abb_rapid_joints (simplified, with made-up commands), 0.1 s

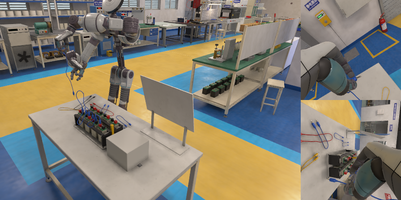R joints 33 19 -36 115 55 -64 -84, 599 108 275, 71 33 -62, -43 90 -1, 17, tips 21 32 153, 23 84 155, 9 55 93. L joints 115 46 -99 114 69 -71 66, 665 96 516, 3 -1 -100, -99 13 -3, 0, tips 21 -43 153, 24 -70 155, 9 -55 79. Torso joints 570. Base. Camera 1539 1654 920, -71 -55 -44, -62 78 3
T_ROB_R: MoveAbsJ [32.8,18.9,-36.1,115.0,54.8,-64.4,-83.5], v10, fine, tool0;
T_ROB_R: g_MoveTo 16.8;
T_ROB_R: Set_thumb [21.0,32.2,152.9];
T_ROB_R: Set_index [22.6,84.4,154.6];
T_ROB_R: Set_middle [8.8,54.5,93.2];
T_ROB_L: MoveAbsJ [115.3,45.7,-98.6,114.1,69.3,-70.9,66.5], v10, fine, tool0;
T_ROB_L: g_MoveTo 0.0;
T_ROB_L: Set_thumb [21.1,-42.6,153.3];
T_ROB_L: Set_index [24.5,-69.6,154.9];
T_ROB_L: Set_middle [8.7,-55.5,78.5];
Set_torso [569.5];
Set_base [0.0,0.0,0.0];

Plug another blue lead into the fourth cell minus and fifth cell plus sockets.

T_ROB_R: MoveAbsJ [33.0,17.6,-36.8,113.8,52.4,-65.0,-81.1], v60, fine, tool0;
T_ROB_R: g_MoveTo 16.7;
T_ROB_R: Set_thumb [21.1,32.0,152.9];
T_ROB_R: Set_index [22.3,84.6,154.5];
T_ROB_R: Set_middle [8.6,54.5,92.8];
T_ROB_L: MoveAbsJ [115.3,45.7,-98.6,114.0,69.3,-70.9,66.4], v10, fine, tool0;
T_ROB_L: Set_thumb [23.9,-56.6,149.2];
T_ROB_L: Set_index [26.3,-58.2,151.0];
T_ROB_L: Set_middle [8.7,-55.6,78.5];
Set_base [0.0,-0.1,0.0];
